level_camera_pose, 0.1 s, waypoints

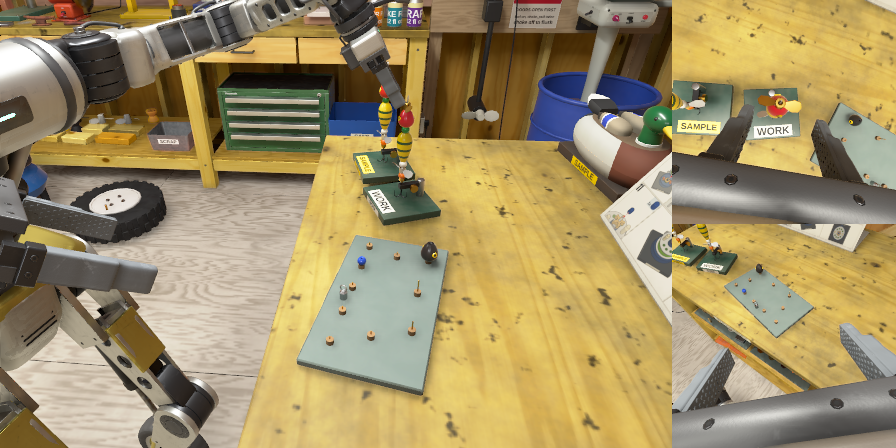R -183 225 298, 70 58 42, 60 -16 -78, 110. L 101 266 798, 50 86 0, 0 0 -100, 61. Base. Camera 505, -1 56 83, 100 1 0
R454556325570558542560484422110 L525567450550586500500500400061 B500500500

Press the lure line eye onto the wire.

R454556324 L513579422550586507514500401061
